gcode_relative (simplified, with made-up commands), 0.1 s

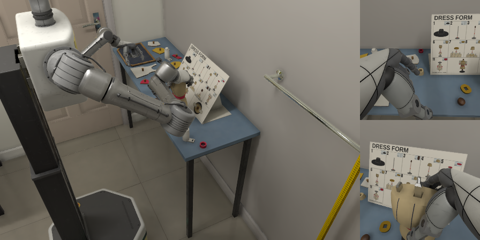R 594 110 1026, 0 53 -85, 100 0 0, 88, tips 10 -2 134, 25 102 135, 7 102 135, -11 102 131. L 483 460 1004, 15 -51 -84, -95 -31 2, 53, tips 11 -3 134, 17 -98 135, 7 -47 80, -11 -43 71. Base. Camera 45 -1137 1916, 31 70 -64, 91 -42 -1

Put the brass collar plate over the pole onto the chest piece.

T1 G91 G1 X0.6 Y-1.8 Z1.8 A0.0 B0.0 C0.0 S91.4
T1 M100 (thumb) -0.4 -3.4 -0.1
T1 M100 (index) -0.9 3.4 0.0
T1 M100 (middle) 0.1 3.4 0.0
T1 M100 (ring) 0.0 3.8 0.1
T2 G91 G1 X0.0 Y0.0 Z0.0 A0.0 B0.0 C0.0 S53.3
